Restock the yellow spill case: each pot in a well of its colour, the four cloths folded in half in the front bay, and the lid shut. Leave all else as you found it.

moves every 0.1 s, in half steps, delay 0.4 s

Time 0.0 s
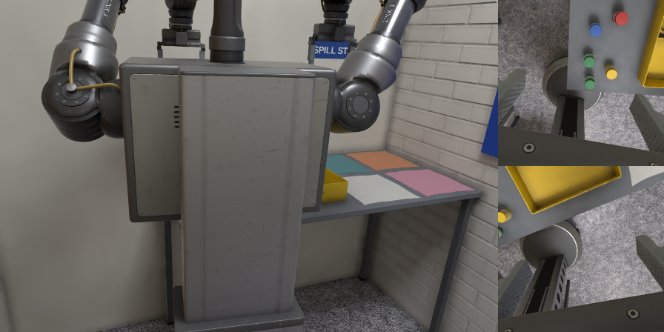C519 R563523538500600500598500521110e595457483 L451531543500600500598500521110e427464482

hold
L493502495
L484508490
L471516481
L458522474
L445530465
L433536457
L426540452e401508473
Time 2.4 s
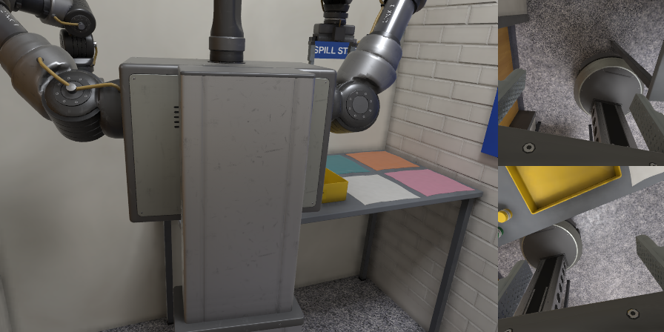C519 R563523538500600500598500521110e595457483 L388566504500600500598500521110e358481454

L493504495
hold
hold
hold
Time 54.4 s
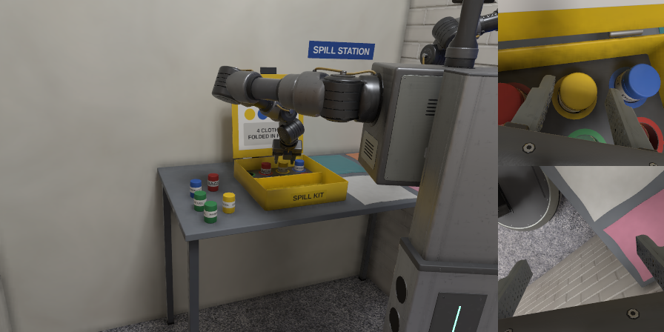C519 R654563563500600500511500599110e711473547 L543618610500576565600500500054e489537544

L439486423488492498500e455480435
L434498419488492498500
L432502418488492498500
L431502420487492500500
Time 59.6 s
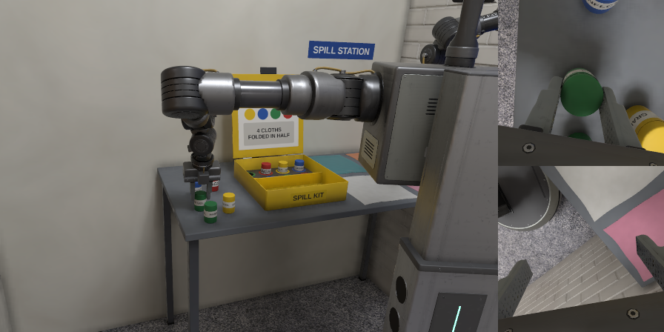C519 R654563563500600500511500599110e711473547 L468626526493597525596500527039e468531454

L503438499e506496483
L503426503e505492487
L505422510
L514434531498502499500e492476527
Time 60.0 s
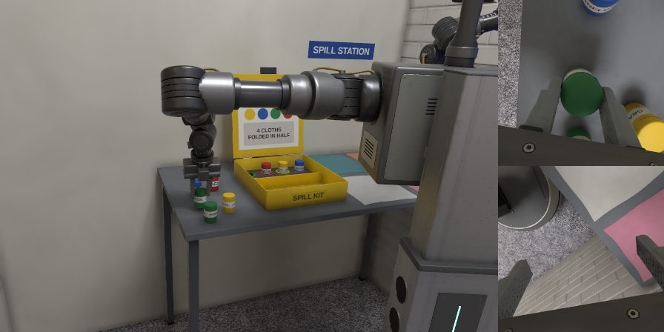C519 R654563563501600500511500599110e711473547 L468622526493597525596500527039e468530453

L529452555498504499500e485472560
L542476577498506499500e479494588
L548492590500506500500
L549500594500506500500
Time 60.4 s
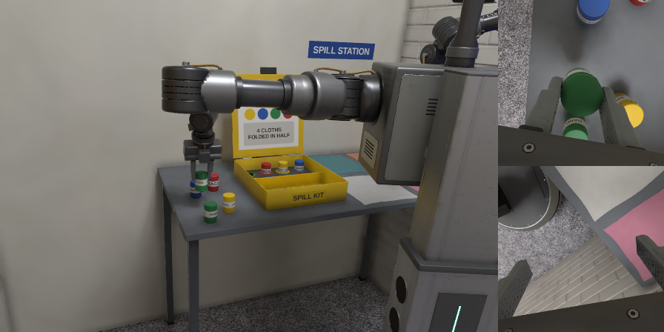C519 R654563562501600500511500599110e711473547 L468607527493596525596500527039e469529451

L549502594500506500500
L549500594502508501500
L551498595502508501500
L551500593500506500500
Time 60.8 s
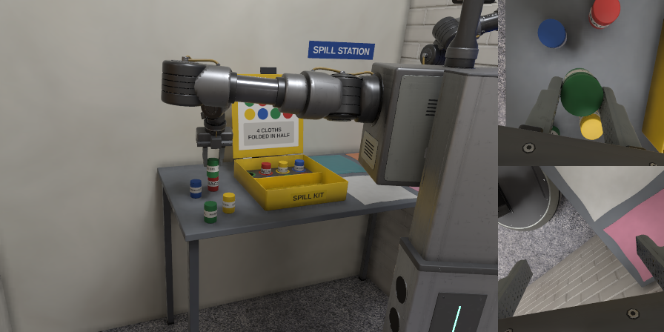C519 R654563563500600500511500599110e711473547 L477602544494597525597500523039e466527466

Re502500501 L551500593500506500500e517512611
L551500593499506502500e523500606
L550496592501506503500e527492601
Re500500500 L549502588500506500500e532484593
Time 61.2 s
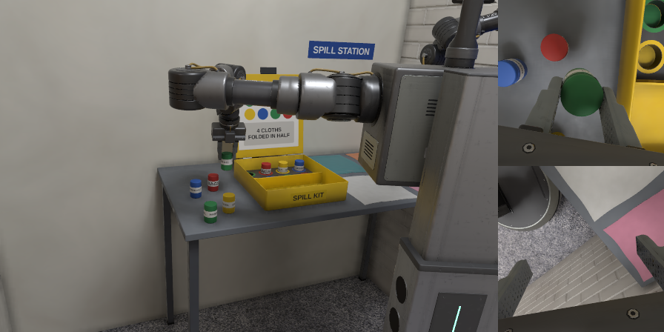C519 R654563563501600500511500599110e711473547 L488602563496597525598500518039e465533490

L545502582500506500500e536474583
L537510569500506500500e531476567
L527522550e523488547
L515536529502502501500e515506529
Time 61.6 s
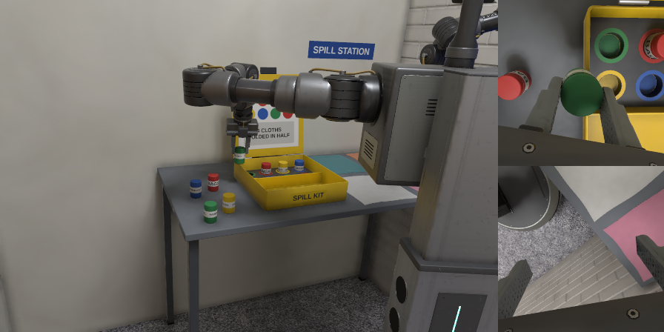C519 R654563563501600500511500599110e711473547 L499603583496597525599500514039e470534512

L508544513e506518513
L503550503e502520505
L500550500
L500542500
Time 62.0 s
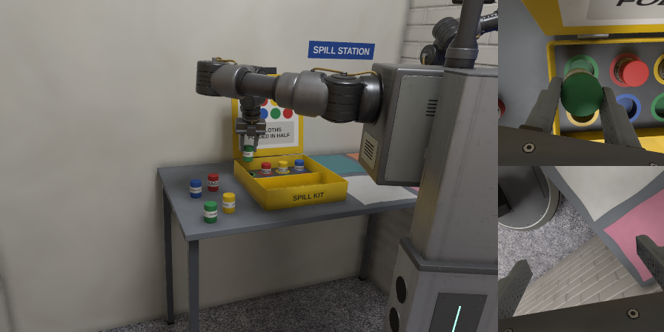C519 R654563563500600500511500599110e711473547 L506606596497597525599500511039e477530527

L501534498
L501518498
hold
hold
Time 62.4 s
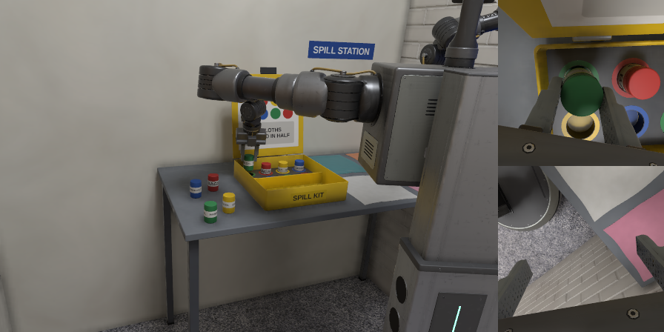C519 R654563563501600500511500599110e711473547 L506616597497597525599501510039e478534529

hold
hold
L502504501
L502510501
L502516501
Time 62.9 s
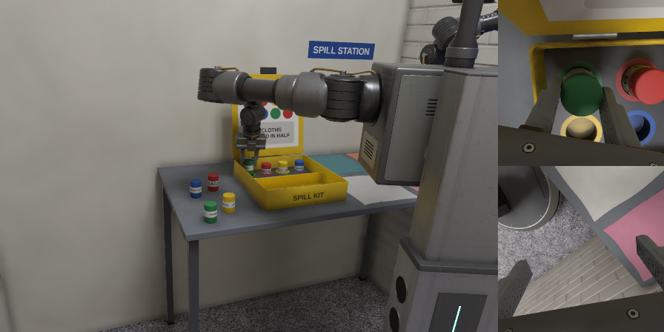C519 R654563563500600500511500599110e711473547 L507620597497597525599501510039e478536530

L500518500
L501518498
L501514498
L500508500
hold
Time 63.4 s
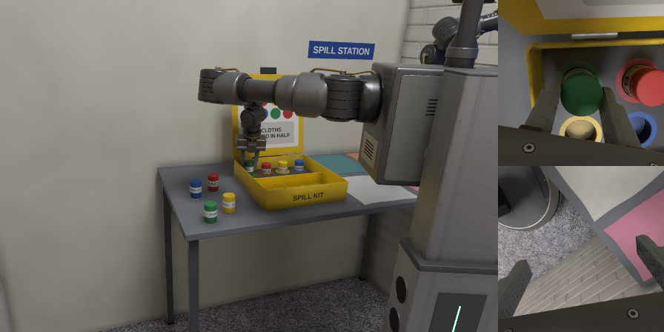C519 R654563563500600500511500599110e711473547 L507622597497597525599501510039e479537530

hold
hold
L501500498500500500509
hold
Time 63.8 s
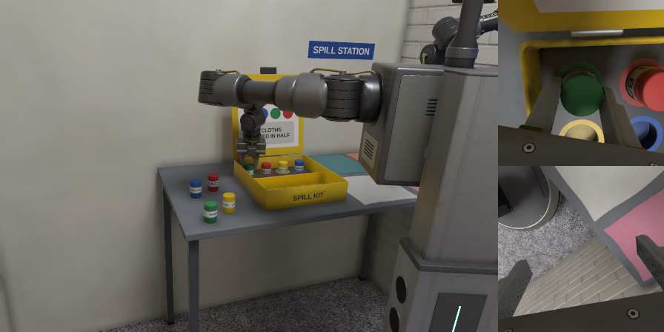C519 R654563563500600500511500599110e711473547 L507625597497597525599500510039e479538530

hold
hold
hold
hold
L500490500
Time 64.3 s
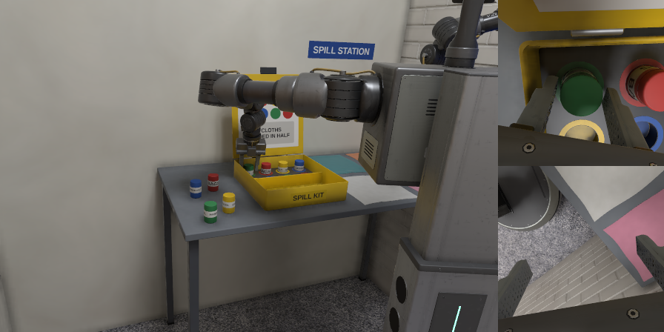C519 R654563563500600500511500599110e711473547 L507625597497597525599500510048e479538530

L500480500
L500468500
L500464500
L500468500
L500476500
L500488500
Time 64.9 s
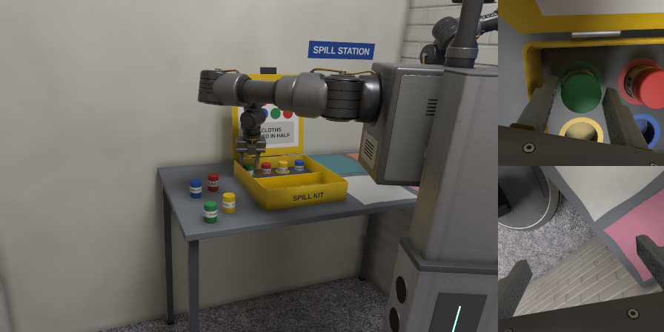C519 R654563563500600500511500599110e711473547 L507622597497597525599501510048e479538530

hold
hold
L503488497500500500506
L503474491
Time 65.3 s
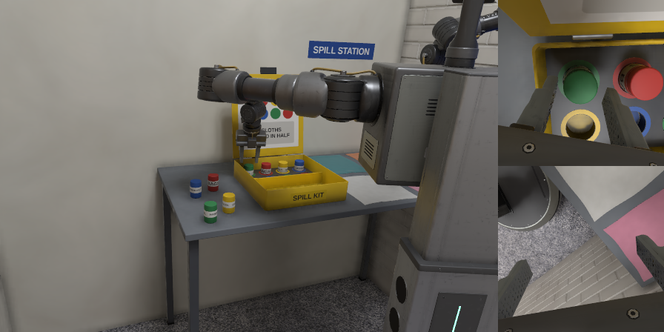C519 R654563563500600500511500599110e711473547 L507616597497597525599500510048e478535529

L502458484
L495450473
L473458456500502500500
L449474441498504499500
L431488432498506499500
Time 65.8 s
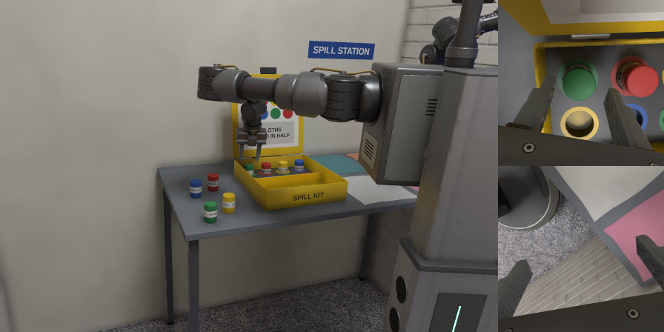C519 R654563563500600500511500599110e711473547 L507614596497597525599500510054e478534529

L427498431500506500500
L427502431500506500500
L429502432500506500500
L431506437500506500500
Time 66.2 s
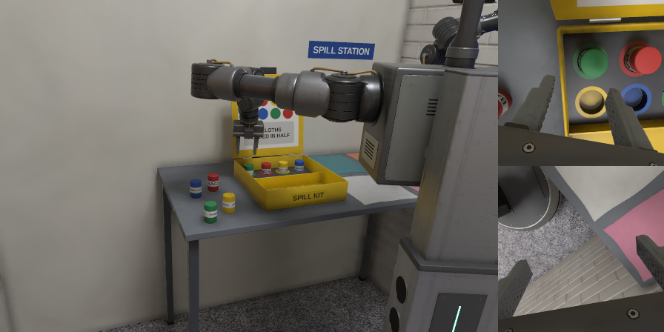C519 R654564563500600500511500599110e711473547 L502605588497597525600501509054e473532519

L438512443500506500500
L450526461
L465540479500502500500
L481550495
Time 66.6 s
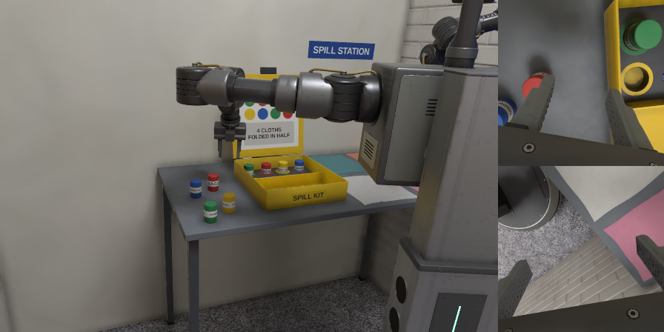C519 R654563563500600500511500599110e711473547 L486605574499597525600500504054e466533500

L491552507
L500552513
L500550513
L500544511
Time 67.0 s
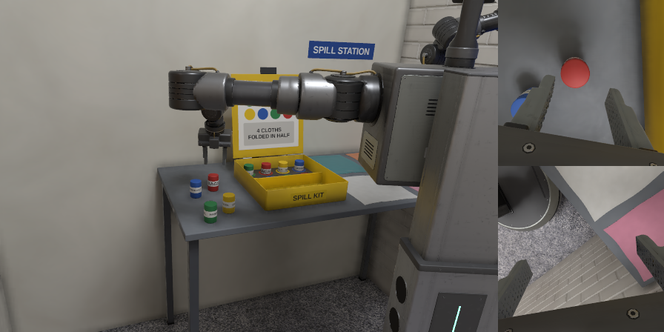C519 R654563562500600500511500599110e711473547 L475610565500597526600500501054e465534489

L499532508
L501518504
hold
hold
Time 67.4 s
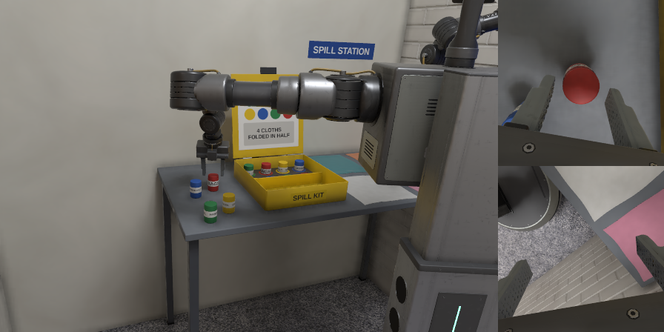C519 R654563563500600500511500599110e711473547 L474621567500597525600500501054e465536492

hold
hold
L502498501500500500497
hold
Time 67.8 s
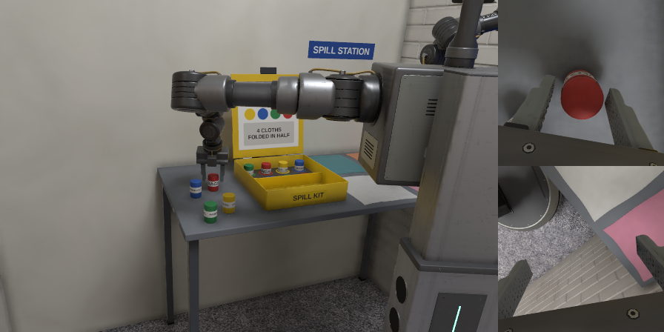C519 R654563563500600500511500599110e711473547 L474626568500597525600500501054e465536494

hold
L500500500500500500497
hold
L500500500500500500497
hold
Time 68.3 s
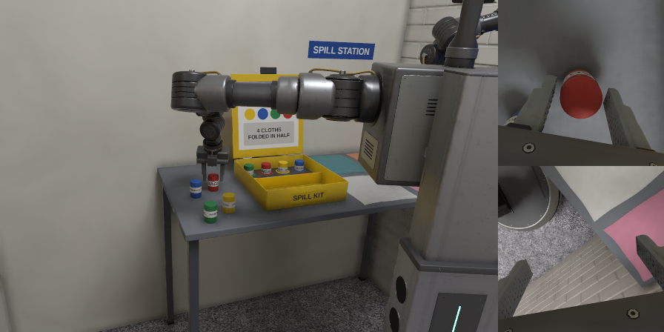C519 R654563563500600500511500599110e711473547 L474626568500597526600500501051e465536494

L500500500500500500497
hold
L500500500500500500497
hold
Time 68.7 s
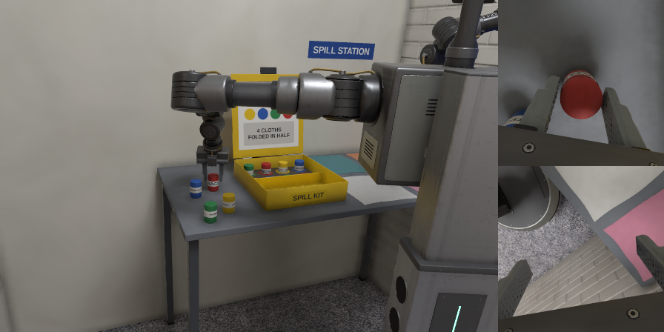C519 R654563563500600500511500599110e711473547 L474626568500597526600500501045e465536494

L500500500500500500497
hold
L501500498500500500497
hold
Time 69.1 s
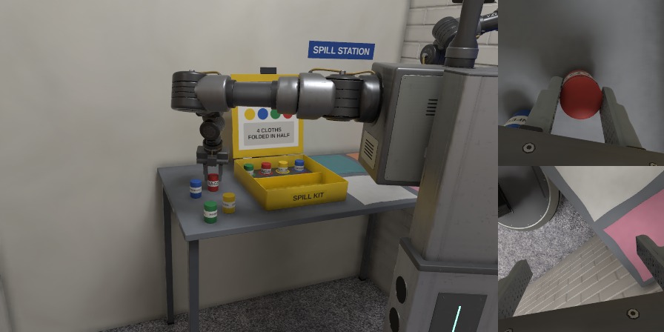C519 R654563563500600500511500599110e711473547 L474626568500597526600500501039e465536494

L500500500500500500497
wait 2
L500486500
L500472500
L500454500
L501440498
L504426501
L508424503
L526432511500502500500
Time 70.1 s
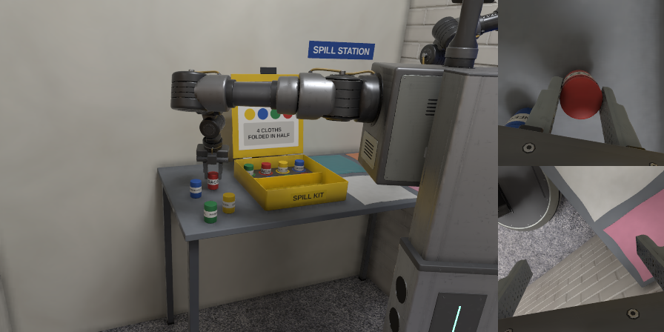C519 R654563563501600500511500599110e711473547 L474623568500597526600500501039e465536494

L550448520498504499500
Re498500499 L575470529498506499500e508488548
L590488535500508500500e512488560
L595496537500508500500e515488565
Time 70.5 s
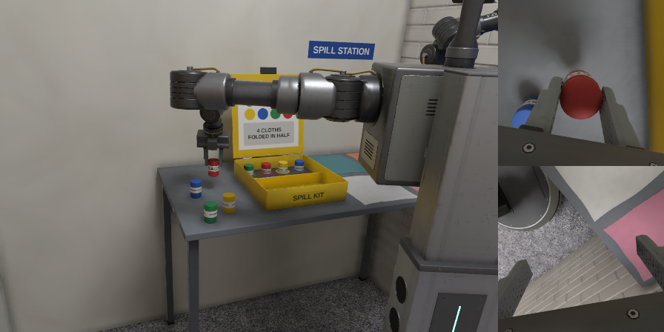C519 R654563563500600500511500599110e711473547 L474611568500597526600500501039e465534492

L596502535500508500500e519488571
L598500535500508500500
L598500535500508500500
L598500535500508500500e533478580
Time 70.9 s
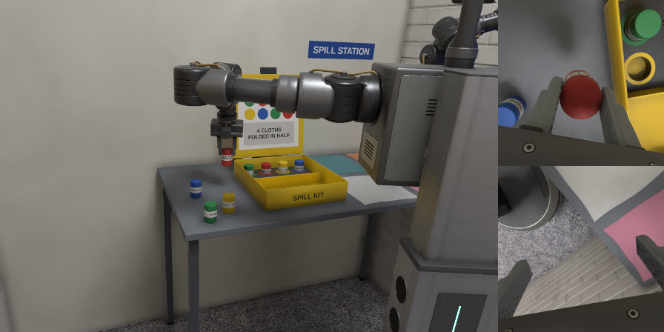C519 R654563563501600500511500599110e711473547 L489602574501597526600500497039e467532501

L596500535501508498500e540464578
L598498535501508498500
L596498535500508500500
L598498535500508500500
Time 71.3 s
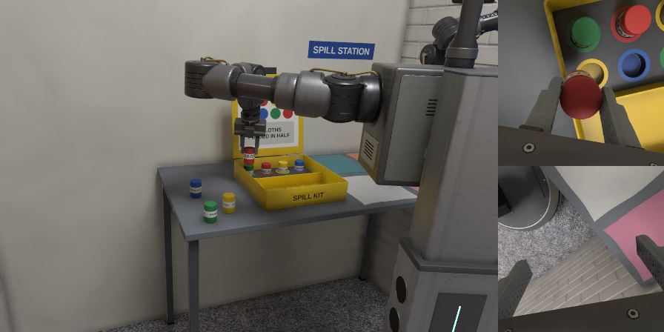C519 R654563563501600500511500599110e711473547 L507602580502597525600500492039e472530516

L597498537500508500500
L598500535501510498500e566490575
L594500534501510498500e565488566
L590500533501508498500
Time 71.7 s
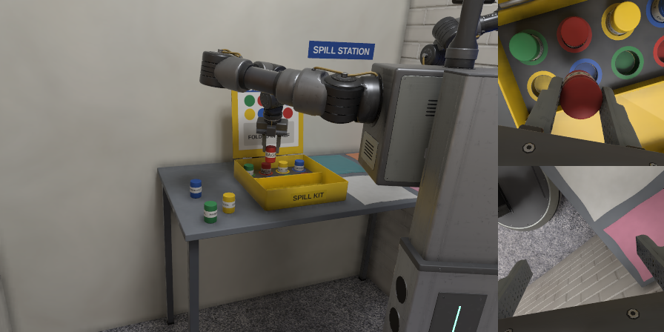C519 R654563563501600500511500599110e711473546 L529602588503597525599500486039e481524533

L585502531500506500500
L568512524500506500500
L549524518
L528536510
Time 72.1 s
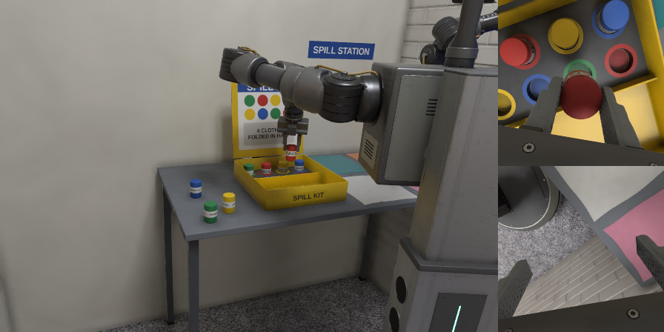C519 R654563563501600500511500599110e711473547 L550602595505597525598500479039e495522549

L513544505
L504548501
L501548498502502501500
L501542498e503520503
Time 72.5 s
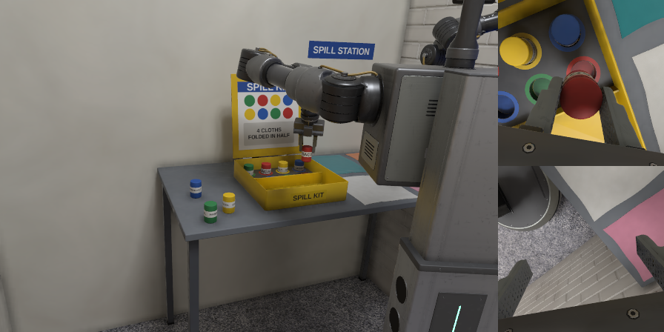C519 R654563563500600500511500599110e711473546 L565605600506597524597500476039e507523559

L500532500
L500516500
hold
hold
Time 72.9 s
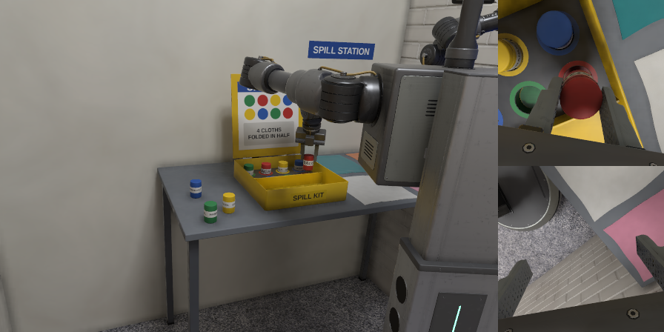C519 R654563563500600500511500599110e711473546 L566615601506597525597500475039e509530561

hold
hold
L500504500
L500512500
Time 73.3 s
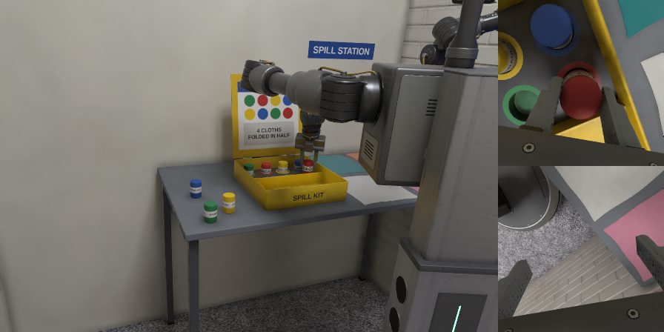C519 R654563563500600500511500599110e711473547 L566619601506597525597500475039e510532561

L500518500
L500518500
L500518500
L500516500
L500510500
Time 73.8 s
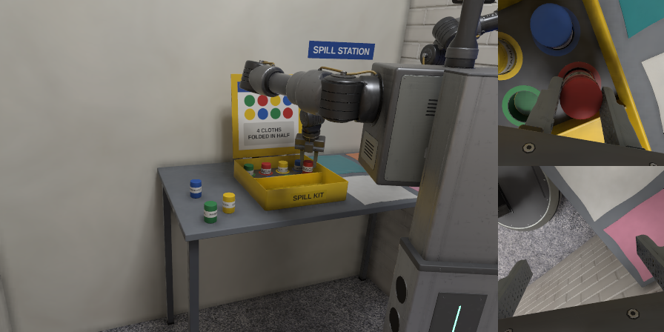C519 R654563563500600500511500599110e711473547 L566620601506597525597500475039e510532561

hold
hold
hold
L501500498500500500513
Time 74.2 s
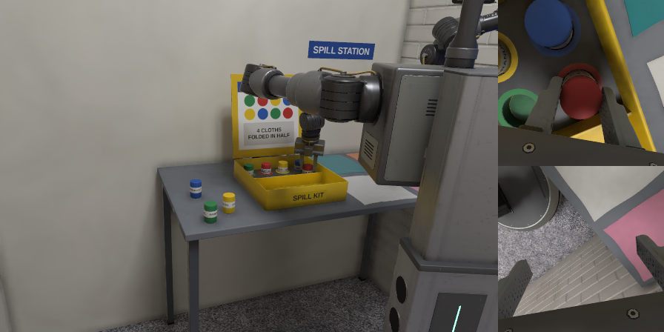C519 R654563563500600500511500599110e711473547 L566624601506597525597500475039e510535561

hold
hold
hold
hold
hold
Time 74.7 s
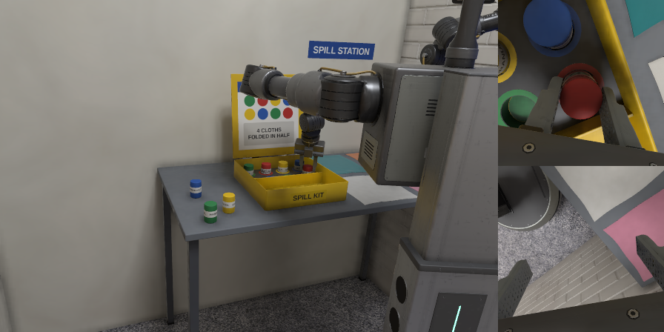C519 R654563563500600500511500599110e711473547 L566625601506597525597500475040e510536561

L501486498
L501472496
L503454492
L502440488
L493426483
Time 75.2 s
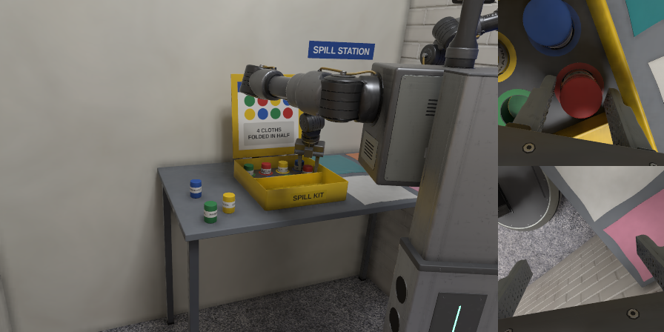C519 R654563563500600500511500599110e711473547 L566625601506597525597500475052e510536561

L481424476e474444478
L450442467498496499500e456456463
L426468458497492501500e440464448
L410486455498492499500e428476434
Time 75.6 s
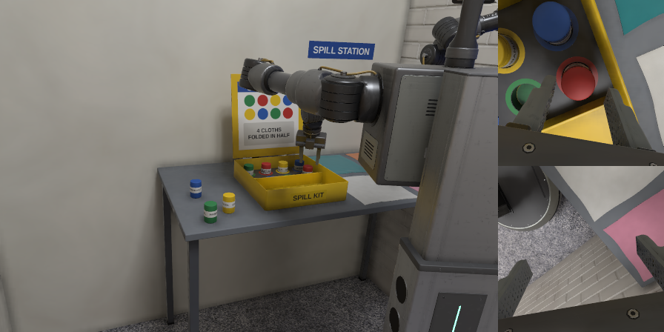C519 R654563563500600500511500599110e711473547 L567614599506597525597500475052e509530561

L406496455496492499500e425490426
L404500455496492501500
L406500455497492501500
L407500456497492501500
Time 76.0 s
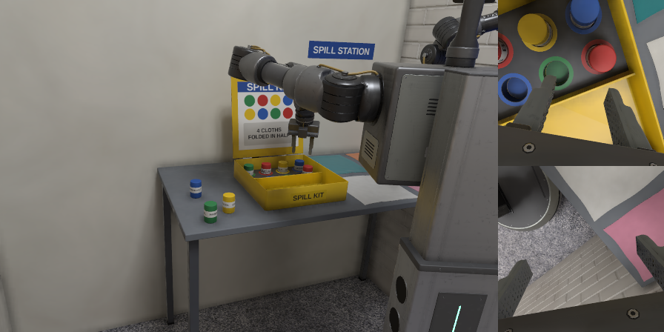C519 R654563563500600500511500599110e711473547 L555604592505597525598500478052e500521553

L406500455498492499500
L404500455498492499500
L406502453497492501500
L408500448497492501500
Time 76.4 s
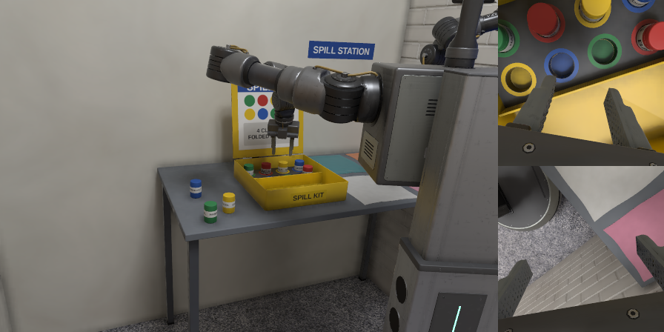C519 R654563563500600500511500599110e711473547 L535603583504597523599499484052e485521537

L414500443497492501500
L419500437497490501500
L426500435497488501500
L449500447
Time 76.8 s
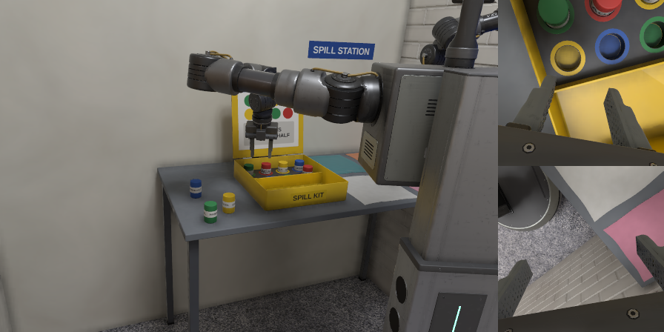C519 R654563563500600500511500599110e711473547 L515604573503597522599499489052e473525518

L470500466498494499500
L480498478
L482500479499496502500
L483500477499496502500
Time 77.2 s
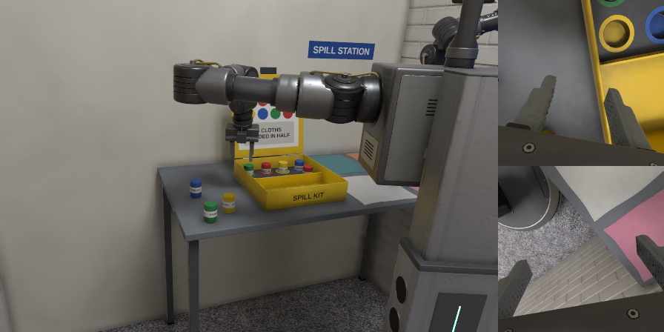C519 R654563563500600500511500599110e711473547 L498604560502598521600499497052e466531498

L483500477
Re502500501 L478500473498496499500e499500468
L461500454498494499500e498500442
L445502429496490501500e502496413
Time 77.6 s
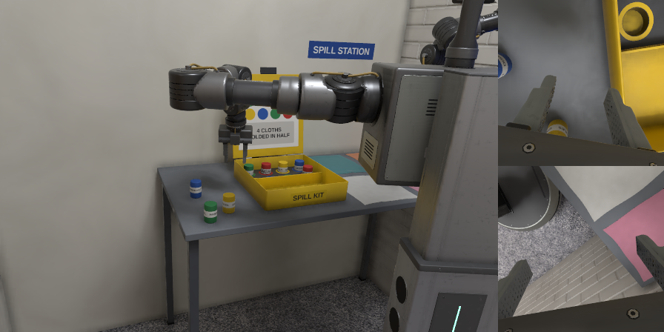C519 R654563563500600500511500599110e711473547 L494604555501598520600499499052e465533490

L442500413497488501500e505486398
L452502404497488501500e514470397
L466506400496484499500e520454399
L481510400496482501500e526440410
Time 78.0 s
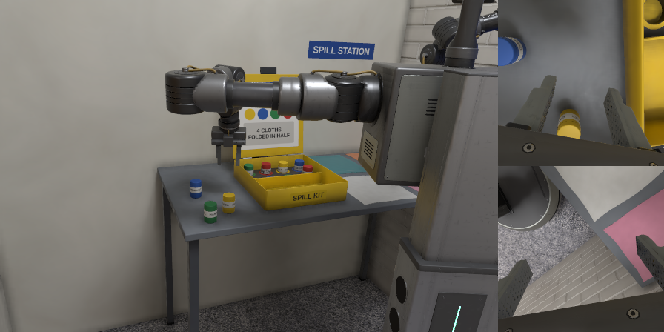C519 R654564563500600500511500599110e711473547 L487604548500598519600499503052e464534482

L496510401496482501500e531442415
L504512406496482501500
L505524421496484499500
L505536440496488499500
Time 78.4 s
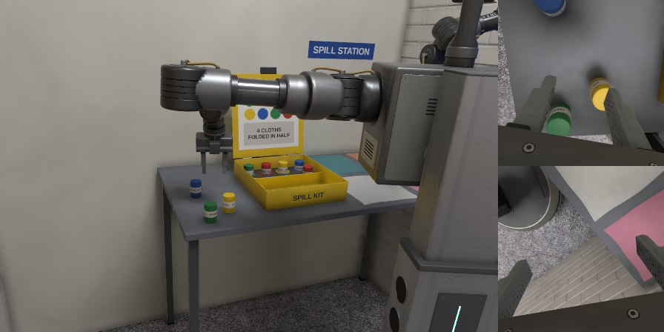C519 R654563562501600500511500599110e711473547 L477605528499599517599499513052e466529460

L502546465498494499500
L500554483
L499556497
L499554504e489526517
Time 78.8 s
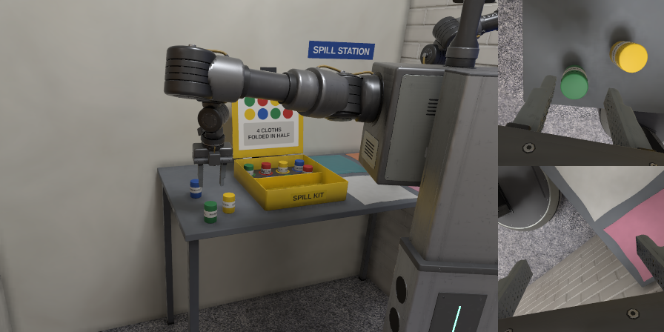C519 R654563562500600500511500599110e711473547 L478609509497599514597500525052e472520445

L498546506e490522516
L498534506e493518514
L501518503
hold
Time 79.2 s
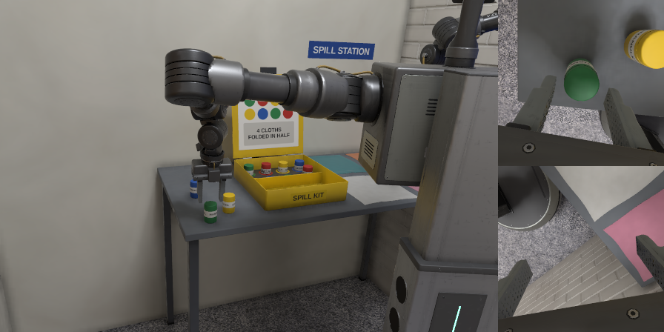C519 R654563563500600500511500599110e711473547 L478620506496599513596500527052e473522443

hold
hold
L500500500500500500497
hold
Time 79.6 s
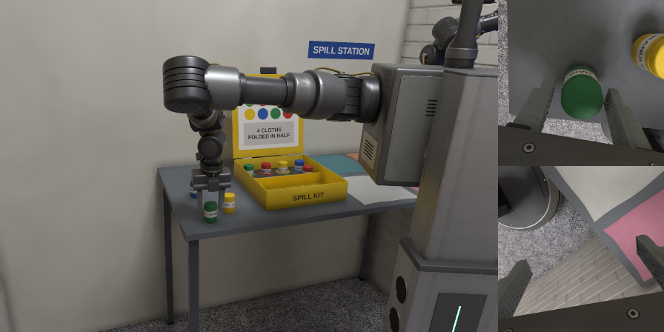C519 R654563563500600500511500599110e711473547 L477626507497599513596500527052e471526446

hold
L500498500500500500497
hold
L500500500500500500497
L500500500
